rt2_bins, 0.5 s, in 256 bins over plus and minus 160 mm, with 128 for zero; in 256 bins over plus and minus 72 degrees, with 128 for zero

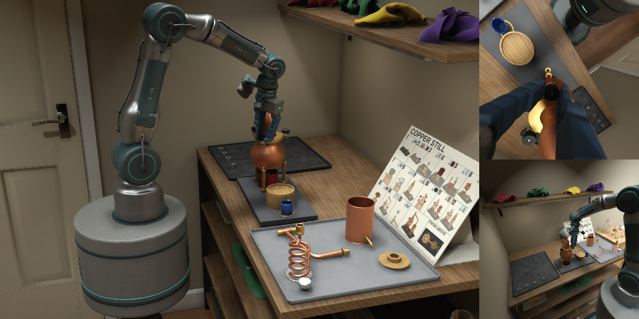R 457 131 228, -10 15 -98, -58 79 18, 25. Base. Camera -52 -1567 825, 23 90 -36, 97 -26 -2

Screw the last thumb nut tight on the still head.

0 135 130 129 128 129 61 214 128 128 128
